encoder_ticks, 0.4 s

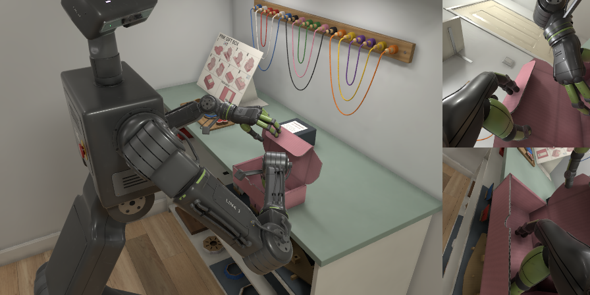R joints 36 30 -56 102 47 -58 -16, 457 -38 835, 17 -3 -98, 39 92 4, 96, tips 15 -15 121, 23 101 125, 6 106 125, -10 40 66, -21 39 59. L joints 17 27 -20 110 68 -42 -56, 515 72 983, 62 -38 -69, -20 77 -60, 68, tips 15 -6 124, 24 -88 125, 6 -92 125, -10 -40 66, -22 -39 59. Torso joints 461. Base. Camera -152 -862 1614, 40 76 -51, 88 -48 -2
2457,2386,1416,3207,2579,1385,1863,96,15,-15,121,23,101,125,6,106,125,-10,40,66,-21,39,59,2243,2350,1825,3304,2820,1569,1416,68,15,-6,124,24,-88,125,6,-92,125,-10,-40,66,-22,-39,59,461,0,0,2048

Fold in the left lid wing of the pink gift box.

2445,2387,1410,3191,2579,1401,1850,88,19,-8,123,25,91,127,6,106,126,-10,41,65,-21,39,59,2246,2350,1822,3298,2812,1560,1423,50,15,-6,124,24,-85,125,7,-80,125,-10,-40,66,-21,-40,59,460,0,0,2048
